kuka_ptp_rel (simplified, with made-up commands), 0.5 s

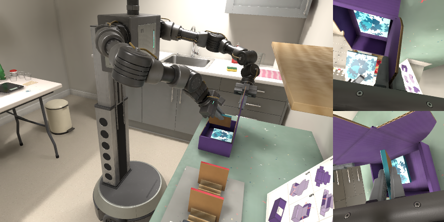R joints 87 50 -107 113 -27 -21 -28, 589 -187 1049, 53 49 -69, -3 -81 -59, 9. L joints 83 9 -98 48 -48 35 47, 667 -1 1029, -3 -71 -71, 100 -4 0, 3. Torso joints 852. Base. Camera 651 -1079 1491, -30 84 -45, 93 36 5

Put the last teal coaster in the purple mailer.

R: PTP_REL {A1 -9.96, A2 -9.23, A3 -0.88, A4 -9.91, A5 11.31, A6 -1.39, A7 -5.13}
R: GRIP(0.0)
L: PTP_REL {A1 -0.04, A2 0.14, A3 0.18, A4 0.44, A5 -0.01, A6 -0.37, A7 0.11}
L: GRIP(0.3)
